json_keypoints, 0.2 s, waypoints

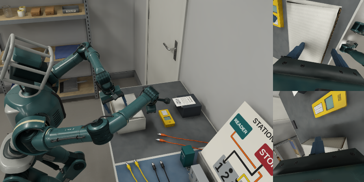R 606 -61 964, 14 57 -81, -5 -81 -58, 0. L 440 -10 952, 29 3 -96, -96 -3 -29, 91. Base. Camera 298 -1069 1796, 19 80 -57, 97 -23 0
{"right": {"points": [589.2, -129.1, 1061.3, 606.2, -52.9, 969.7, 605.2, -69.2, 958.1]}, "left": {"points": [405.6, -12.8, 1067.1, 387.4, -11.4, 936.2, 493.1, -7.8, 968.3]}, "base": [0.0, 0.0, 0.000]}

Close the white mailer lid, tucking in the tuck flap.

{"right": {"points": [591.0, -128.0, 1062.6, 626.2, -36.5, 987.3, 616.7, -82.8, 950.4]}, "left": {"points": [404.8, -12.5, 1055.4, 385.2, -10.8, 924.8, 491.5, -7.5, 955.7]}, "base": [0.4, 0.0, 0.000]}
